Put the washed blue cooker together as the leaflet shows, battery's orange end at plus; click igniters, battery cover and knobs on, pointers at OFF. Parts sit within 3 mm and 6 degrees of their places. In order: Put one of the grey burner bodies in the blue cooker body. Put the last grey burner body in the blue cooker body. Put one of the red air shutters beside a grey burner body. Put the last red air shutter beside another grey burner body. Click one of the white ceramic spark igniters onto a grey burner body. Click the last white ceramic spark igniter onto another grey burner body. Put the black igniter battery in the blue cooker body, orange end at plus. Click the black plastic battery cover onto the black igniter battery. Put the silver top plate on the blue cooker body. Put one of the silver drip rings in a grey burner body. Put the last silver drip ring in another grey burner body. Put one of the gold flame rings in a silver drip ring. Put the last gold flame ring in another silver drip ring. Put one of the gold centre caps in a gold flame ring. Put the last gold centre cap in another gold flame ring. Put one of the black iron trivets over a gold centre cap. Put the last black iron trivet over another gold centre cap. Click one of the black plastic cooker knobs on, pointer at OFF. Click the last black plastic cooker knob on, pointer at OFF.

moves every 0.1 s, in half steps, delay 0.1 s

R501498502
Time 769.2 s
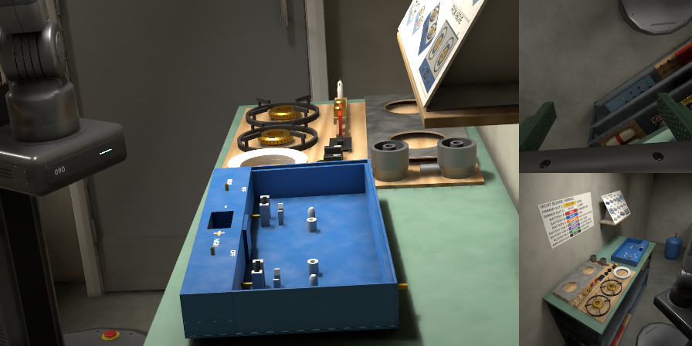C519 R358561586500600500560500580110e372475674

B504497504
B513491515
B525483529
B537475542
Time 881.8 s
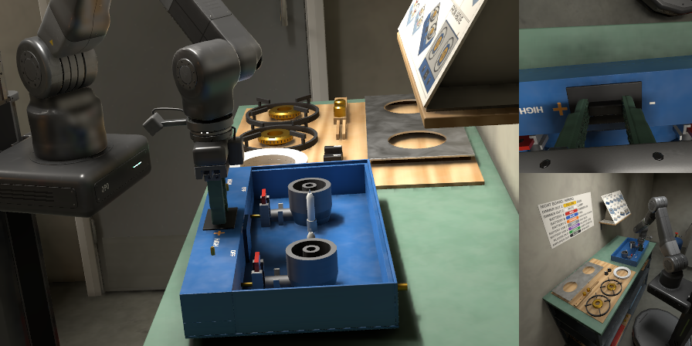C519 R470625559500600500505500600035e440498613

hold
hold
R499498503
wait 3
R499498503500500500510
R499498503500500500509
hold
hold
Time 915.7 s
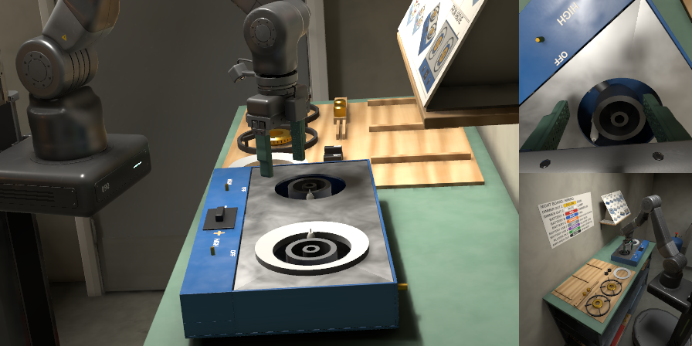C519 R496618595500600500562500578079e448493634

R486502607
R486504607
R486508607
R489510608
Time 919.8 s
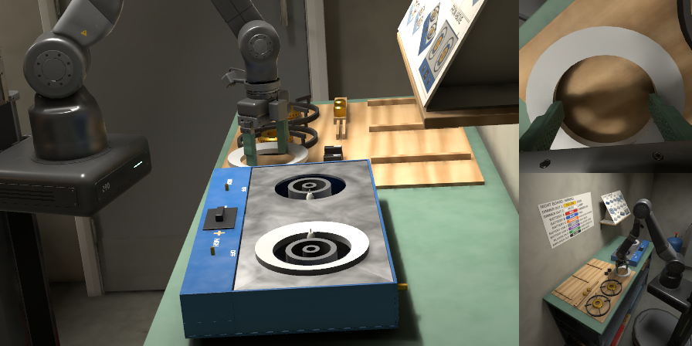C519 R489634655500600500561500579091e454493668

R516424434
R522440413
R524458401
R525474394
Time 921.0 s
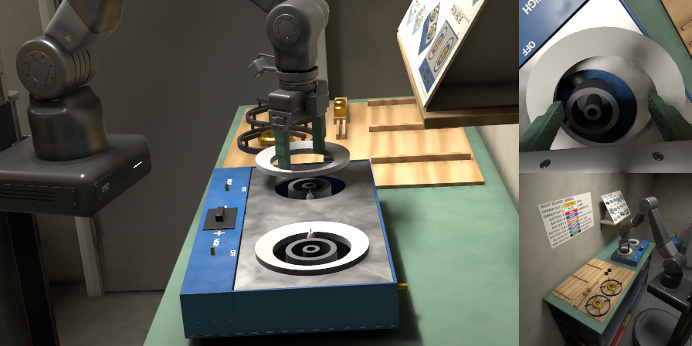C519 R505619594499600501561500579091e452495637

R505516473
R502508490
hold
hold
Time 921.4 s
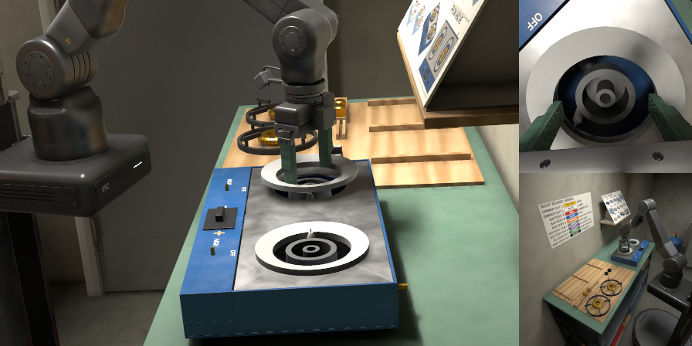C519 R507622589499600500561500579091e455499632

R499498503
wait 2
R498500501
R498502501
R496504502499500498500
R497504504
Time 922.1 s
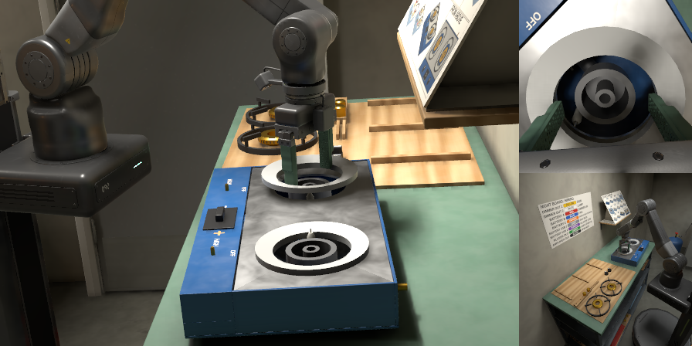C519 R507622589499600500561500579091e456499632

R499504503
R498506501
R498506501
R498506501
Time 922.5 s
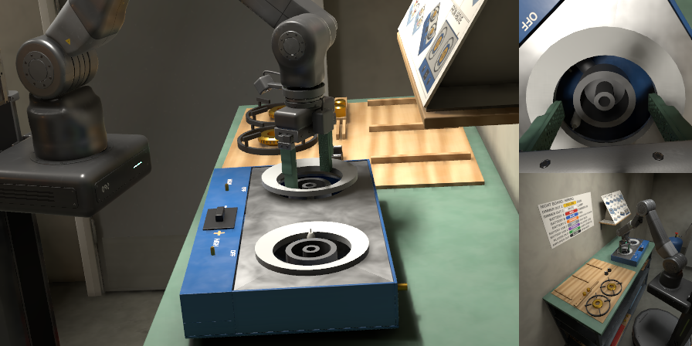C519 R507624589500600500561500579091e456500631

R498508501
R498508501
R498508501
R498506501
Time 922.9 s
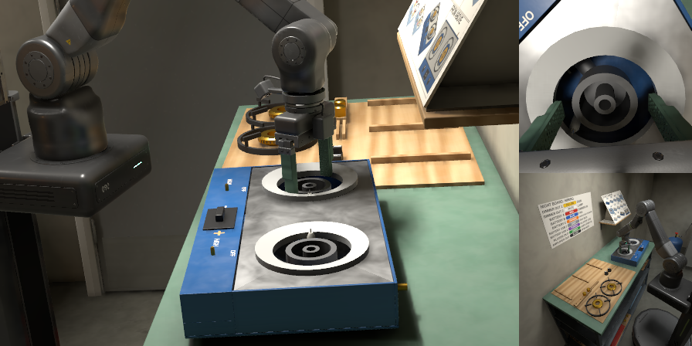C519 R507626589500600500561500579091e457501631

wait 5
R499498503
hold
hold
hold
R498498501500500500492
hold
R498498501500500500492
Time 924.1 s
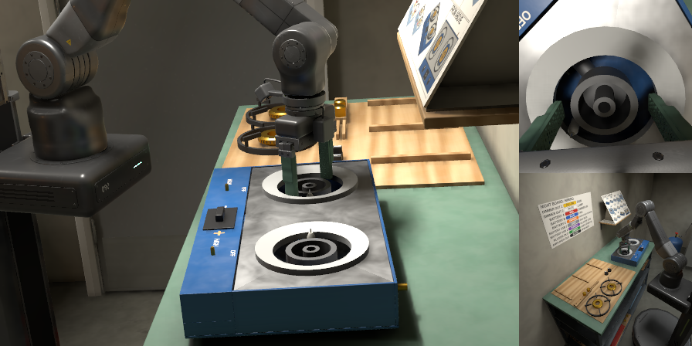C519 R507627589500600500561500579091e458501631

hold
R498498501
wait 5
R498486501
R497472504
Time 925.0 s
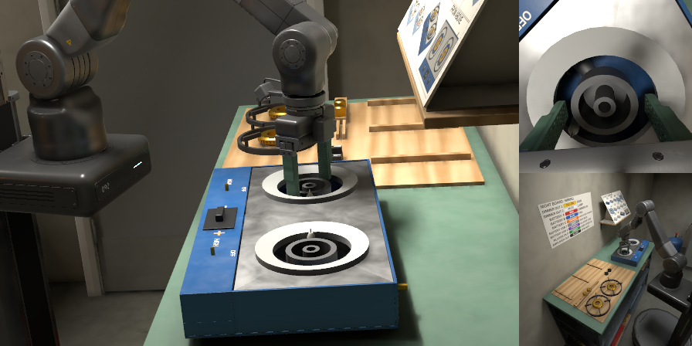C519 R507627589500600500561500579083e458501631

R496468511500504500500
R496474524500506500505
R495482552500512500500
R492486582500520500500
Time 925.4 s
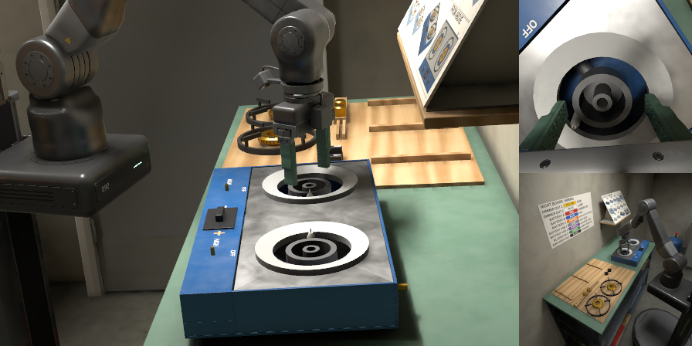C519 R506622591500600500563500578083e455498633

R488490602500526500500
R486494612500528500500
R485498614500528500500
R485498614500528500500
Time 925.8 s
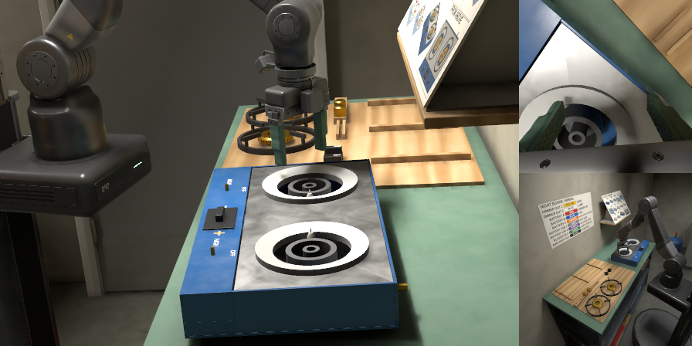C519 R504620611500600500576500565088e451492644

R485498614502528499500
R487498614502528499500
R487498614502528499500
R487500614500528500500
